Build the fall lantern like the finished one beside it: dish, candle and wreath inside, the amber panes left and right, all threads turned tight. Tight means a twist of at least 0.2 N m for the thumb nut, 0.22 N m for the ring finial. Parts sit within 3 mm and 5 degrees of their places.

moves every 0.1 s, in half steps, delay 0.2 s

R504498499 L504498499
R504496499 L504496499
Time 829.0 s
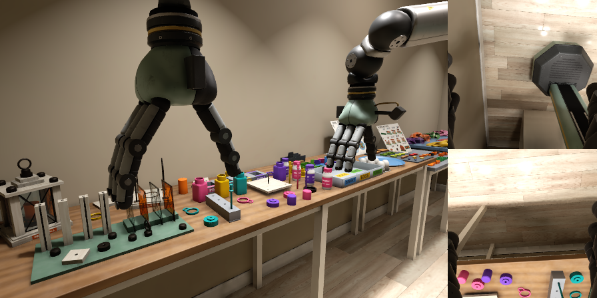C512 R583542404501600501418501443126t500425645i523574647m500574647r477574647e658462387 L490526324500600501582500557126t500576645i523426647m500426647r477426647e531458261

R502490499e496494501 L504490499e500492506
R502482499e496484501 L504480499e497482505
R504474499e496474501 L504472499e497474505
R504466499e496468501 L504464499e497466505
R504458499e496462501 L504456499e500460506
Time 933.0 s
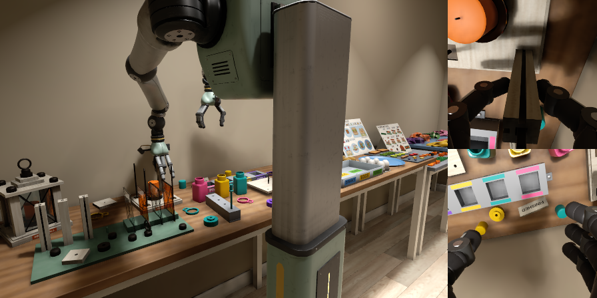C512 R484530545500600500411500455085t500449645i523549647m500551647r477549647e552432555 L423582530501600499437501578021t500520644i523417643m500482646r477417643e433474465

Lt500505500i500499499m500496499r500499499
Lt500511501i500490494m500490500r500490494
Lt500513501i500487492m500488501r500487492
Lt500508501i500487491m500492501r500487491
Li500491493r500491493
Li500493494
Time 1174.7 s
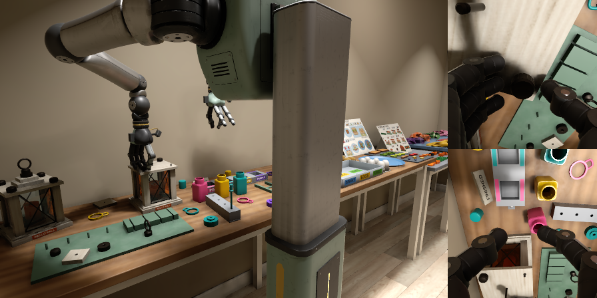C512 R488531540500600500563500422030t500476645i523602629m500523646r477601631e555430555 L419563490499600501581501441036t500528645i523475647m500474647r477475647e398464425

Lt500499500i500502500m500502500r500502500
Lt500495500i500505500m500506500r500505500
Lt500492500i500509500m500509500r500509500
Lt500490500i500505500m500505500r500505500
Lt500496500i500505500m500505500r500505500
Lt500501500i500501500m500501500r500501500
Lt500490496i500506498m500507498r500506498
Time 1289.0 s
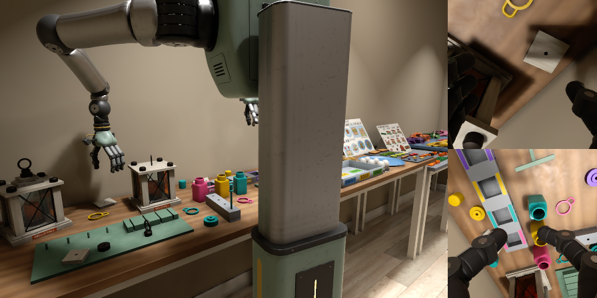C512 R530529551501600500536500407030t500476645i523602629m500523646r477601631e599430543 L378566498500600501402500518089t500554645i523447647m500447647r477447647e389458433

L473516522500402500500e512526538
L475516521501402502500e513524540
L478528518501416502500e516532537
L485546514500444500500
L491564506500468500500
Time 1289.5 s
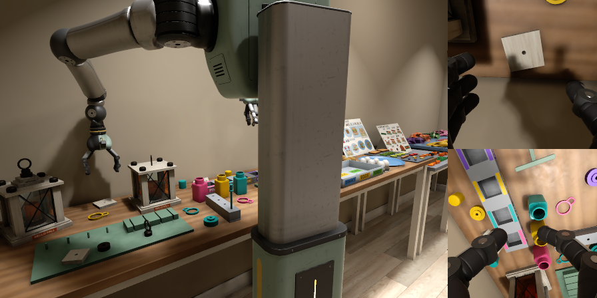C512 R531529551501600500536500407030t500476645i523602629m500523646r477601631e599430543 L370571505500600501424500435089t500554645i523447647m500447647r477447647e392465441

L497576503
L499572498
L503556497
L503536497
L504514499
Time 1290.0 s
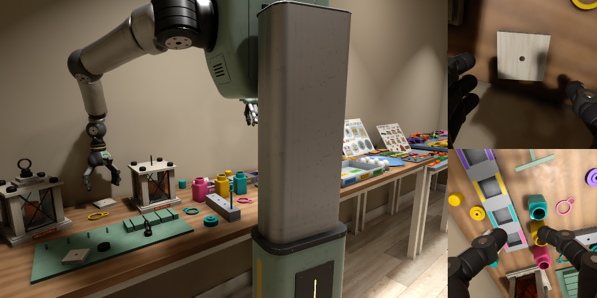C512 R530529551501600500536500407030t500476645i523602629m500523646r477601631e599430543 L368590506500600501434501425089t500554645i523447647m500447647r477447647e397477449

hold
L501496498
hold
hold
L501474498
L501450498
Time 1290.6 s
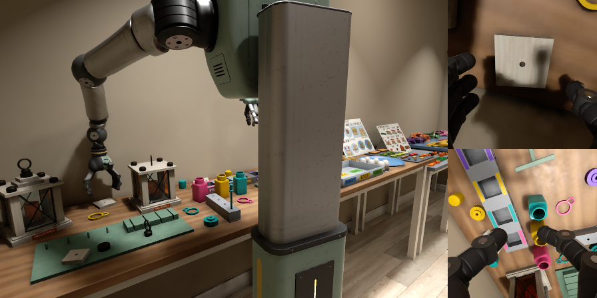C512 R531529551501600500536500407030t500476645i523602629m500523646r477601631e599430543 L368592506500600501434501425089t500554645i523447647m500447647r477447647e398478450

L504430499
L505422497500502500500
L508424492500516500500
L515436486500536500500e485452481
L522456482500562500500e487460483
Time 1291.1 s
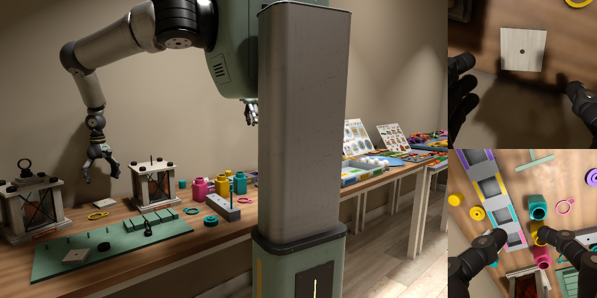C512 R531529551501600500536500407030t500476645i523602629m500523646r477601631e599430543 L369575505499600502430501429089t500554645i523447647m500447647r477447647e393468442

L525474479498584501500
L528484474498594501500
L530484473500596500500
L532488471499594498500
L530492472499592498500e496478486
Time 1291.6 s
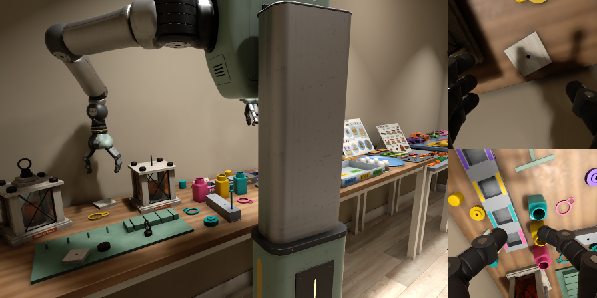C512 R530529551501600500536500407030t500476645i523602629m500523646r477601631e599430543 L375568499499600501400499496089t500554645i523447647m500447647r477447647e390459435

L528504474500594500500
L525520479500586500500
L518548483500554500500
L512570491500520500500
L507578496e509550527
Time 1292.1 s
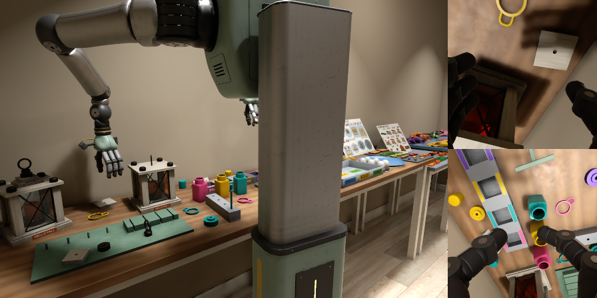C512 R531529551501600500536500407030t500476645i523602629m500523646r477601631e599430543 L381572493500600501424499565089t500554645i523447647m500447647r477447647e389458432

L503578497e511556526
L503562497
L503544497
L501522498501500502500
hold
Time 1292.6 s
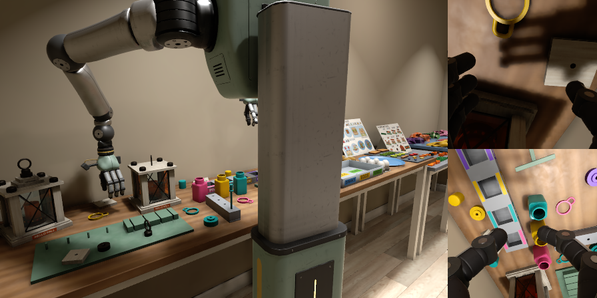C512 R530529551501600500536500407030t500476645i523602629m500523646r477601631e599430543 L382591493500600501425500566089t500554645i523447647m500447647r477447647e391469437

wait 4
L502496499
hold
L502498499
hold
hold
L502474499
L502448499
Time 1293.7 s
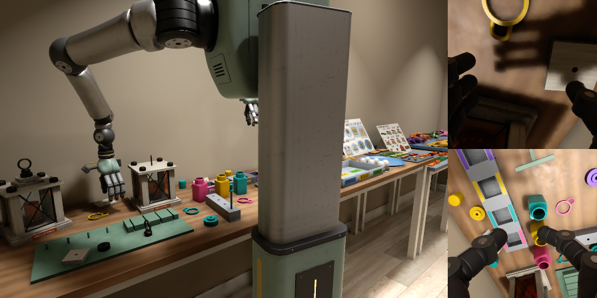C512 R531529551501600500536500407030t500476645i523602629m500523646r477601631e599430543 L382592493500600501425499566089t500554645i523447647m500447647r477447647e391469437

L502428499
L501420498
L497416503500492500500
L494424508500480500500
L487448514499450498500e500482508
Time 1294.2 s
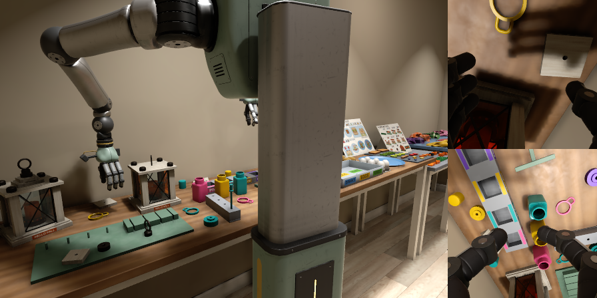C512 R531529551501600500536500407030t500476645i523602629m500523646r477601631e599430543 L382576493499600501424499565089t500554645i523447647m500447647r477447647e389461431

L480472520499422498500
L475490523498410501500
L476500525500408500500
L475510523500408500500
L475512521500412500500
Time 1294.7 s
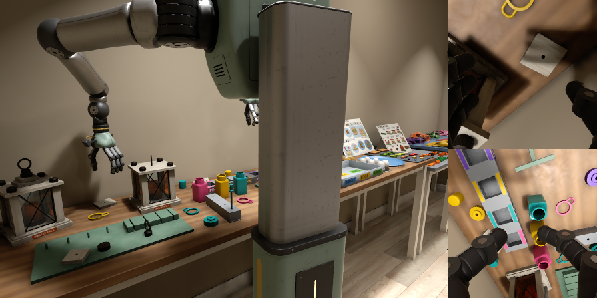C512 R530529551501600500536500407030t500476645i523602629m500523646r477601631e599430543 L376567498500600501401500511089t500554645i523447647m500447647r477447647e389460434

L476512521501408502500
L480516520501408502500e514522538
L485536514500432500500
L488558511500460500500
L495574505501480502500
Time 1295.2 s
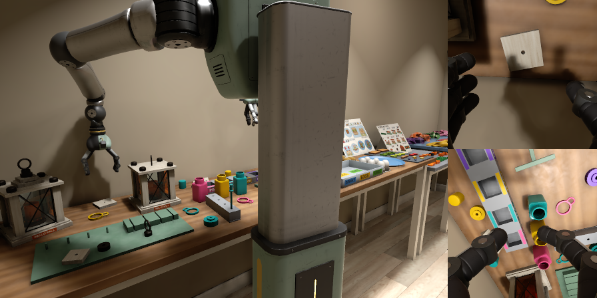C512 R530529551501600500536500407030t500476645i523602629m500523646r477601631e599429543 L369571505500600501425501434089t500554645i523447647m500447647r477447647e393467442

L501576502501494502500
L501562498
L503544497
L503522497
hold
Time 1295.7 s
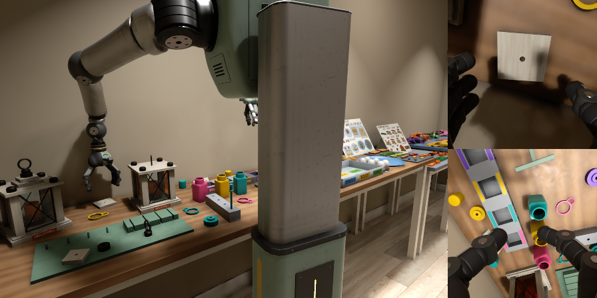C512 R530529551501600500536500407030t500476645i523602629m500523646r477601631e599429543 L368590506500600501434500425089t500554645i523447647m500447647r477447647e398478449

hold
hold
L501514498
L501534498
L504544499
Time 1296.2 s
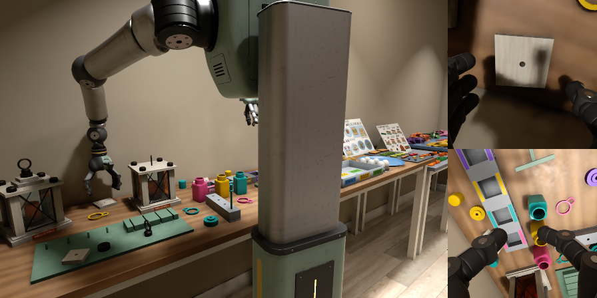C512 R531529551501600500536500407030t500476645i523602629m500523646r477601631e599429543 L368593506500600501434501425089t500554645i523447647m500447647r477447647e399480450

L504544499
L504540499
L503532497
L503516497
hold
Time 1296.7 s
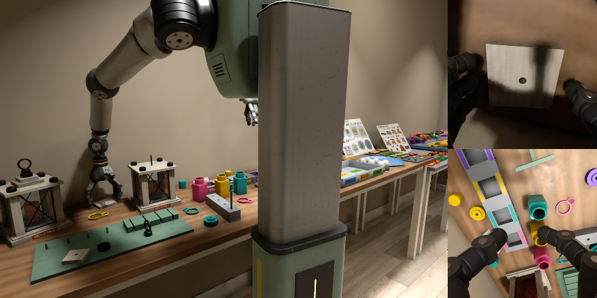C512 R531529551501600500536500407030t500476645i523602629m500523646r477601631e599429543 L368605506500600501434501425089t500554645i523447647m500447647r477447647e406489456

hold
hold
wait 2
L505498495
hold
hold
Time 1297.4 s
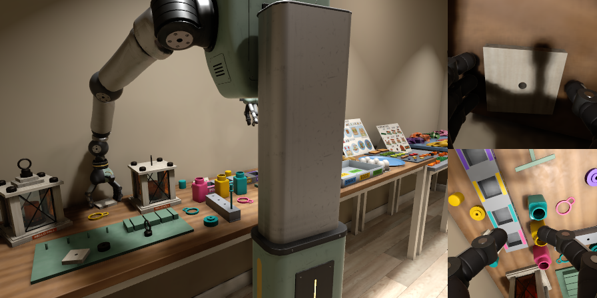C512 R531529551501600500536500407030t500476645i523602629m500523646r477601631e599430543 L368605506500600501434501425089t500554645i523447647m500447647r477447647e406490456

L503496497
hold
Lt500498500i500501500m500501500r500501500
Lt500495500i500505500m500504500r500504500
Lt500491500i500508500m500508500r500508500
Lt500489500i500511500m500510500r500511500
Li500511500m500511500r500511500
Li500505500m500504500r500505500
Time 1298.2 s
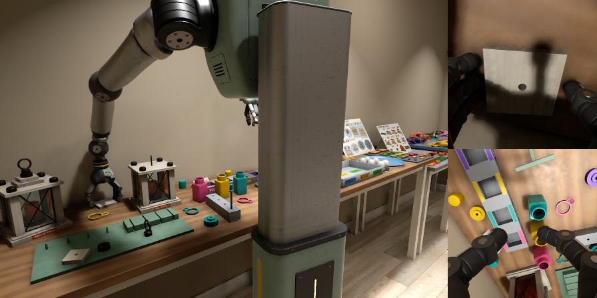C512 R531529551501600500536500407030t500476645i523602629m500523646r477601631e599430543 L368605506500600501434501425080t500549645i523452647m500452647r477452647e406489456

Lt500506500i500500499m500499500r500500499
Lt500501500i500501500m500500499r500501500
Lt500496500i500503500m500504500r500503500
Lt500489499i500508500m500508499r500508500
L503494497
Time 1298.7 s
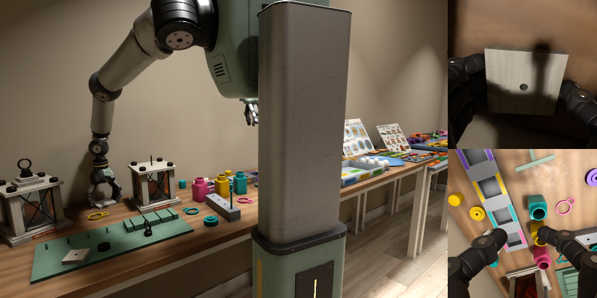C512 R531529551501600500536500407030t500476645i523602629m500523646r477601631e599430543 L368605506500600501434500425074t500548645i523457646m500457647r477457647e406489456

L503474497t500489499i500508499m500507499r500508499
L503448497
L503426497
L503414497m500506500
L503406497e469440475
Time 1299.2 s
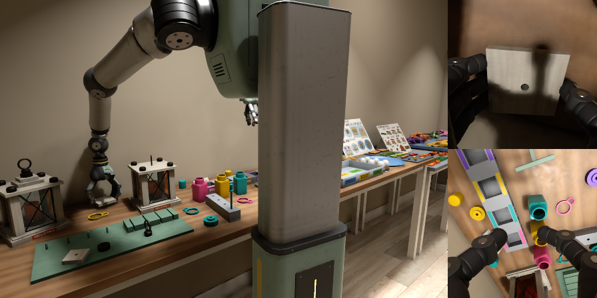C512 R531529551501600500536500407030t500476645i523602629m500523646r477601631e599429543 L368599506499600501434500425070t500547645i523460646m500459646r477460646e400482450

L503402497
L512396499499506498500
L524388504499514498500
L545394505500528500500
L564402508500538500500
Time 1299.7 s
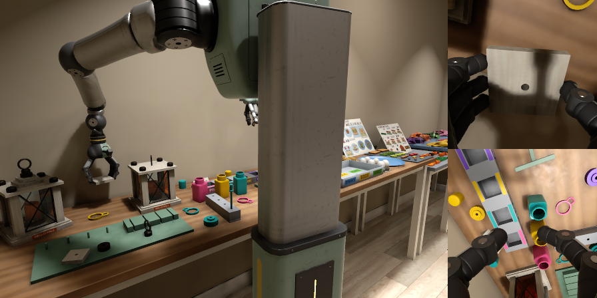C512 R530529551501600500536500407030t500476645i523602629m500523646r477601631e599430543 L370573506500600502432501427070t500547645i523460646m500460646r477460646e392466441

L584416511498544501500e499452496
L597432514498544501500e502446514
L603440516499544498500e508440523
L605442516499544498500e511440528
L605442514498544501500e514448531
